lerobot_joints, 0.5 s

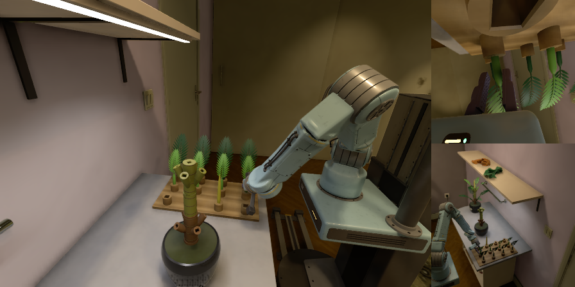R joints -64 50 -38 128 -55 38 138, 440 78 857, 27 -74 -61, 94 33 1, 23. Torso joints 500. Base. Camera 470 763 1313, 13 -91 -38, -99 -15 3
{"j1.pos": -63.7, "j2.pos": 49.7, "j3.pos": -38.1, "j4.pos": 127.5, "j5.pos": -54.6, "j6.pos": 37.5, "j7.pos": 137.8, "grip.pos": 32, "t1.pos": 499.5, "forward.pos": 0.0, "left.pos": 0.0, "turn_left.pos": 0.0}

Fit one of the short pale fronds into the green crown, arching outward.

{"j1.pos": -62.7, "j2.pos": 50.1, "j3.pos": -37.4, "j4.pos": 128.0, "j5.pos": -56.4, "j6.pos": 36.8, "j7.pos": 140.0, "grip.pos": 32, "t1.pos": 500.2, "forward.pos": 0.0, "left.pos": -0.1, "turn_left.pos": 0.0}
